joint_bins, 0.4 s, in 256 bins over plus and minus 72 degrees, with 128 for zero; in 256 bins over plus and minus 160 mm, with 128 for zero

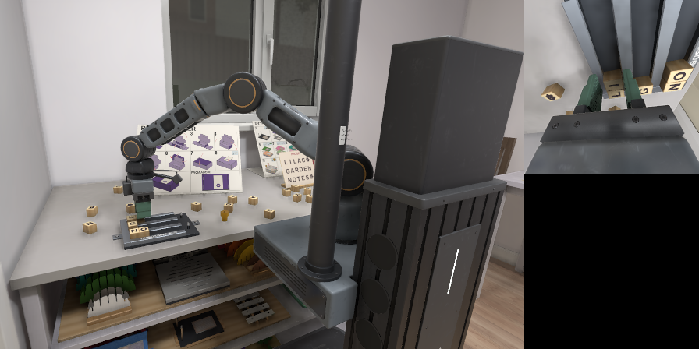R joints -52 49 74 1 56 142, 402 447 787, -1 1 -100, -100 1 1, 35. Torso joints 388. Base. Camera -454 525 1119, 85 -47 -26, -48 -88 3

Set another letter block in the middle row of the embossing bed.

133 116 144 128 124 116 96 128 128 128 128
